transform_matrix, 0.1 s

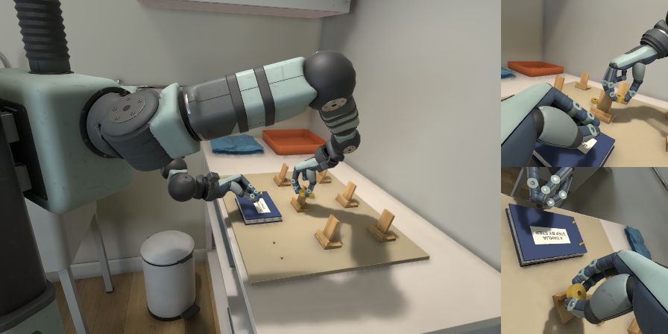R 502 -333 89, 0 0 -100, 26 97 0, 16, tips 13 24 104, 20 52 105, 5 54 105, -9 36 47. L 397 -242 89, 33 -82 -46, -94 -25 -23, 0, tips 12 -33 104, 18 -40 105, 3 -41 105, -10 -42 102. Base. Camera -233 -599 472, 79 48 -38, 53 -85 4
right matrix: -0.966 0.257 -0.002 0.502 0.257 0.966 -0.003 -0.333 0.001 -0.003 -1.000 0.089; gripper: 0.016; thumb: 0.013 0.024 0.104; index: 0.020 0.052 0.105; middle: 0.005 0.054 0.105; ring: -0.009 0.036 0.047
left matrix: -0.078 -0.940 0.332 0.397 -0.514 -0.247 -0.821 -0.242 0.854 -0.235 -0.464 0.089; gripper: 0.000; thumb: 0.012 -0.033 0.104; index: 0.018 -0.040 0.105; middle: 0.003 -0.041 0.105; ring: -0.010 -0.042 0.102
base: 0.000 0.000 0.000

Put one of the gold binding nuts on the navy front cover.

right matrix: -0.995 0.103 0.005 0.506 0.103 0.995 0.003 -0.301 -0.005 0.003 -1.000 0.089; gripper: 0.001; thumb: 0.015 0.040 0.099; index: 0.019 0.045 0.103; middle: 0.005 0.047 0.102; ring: -0.009 0.035 0.047
left matrix: -0.078 -0.940 0.332 0.397 -0.514 -0.247 -0.822 -0.242 0.854 -0.235 -0.464 0.089; thumb: 0.012 -0.038 0.104; middle: 0.004 -0.040 0.105; ring: -0.010 -0.043 0.102
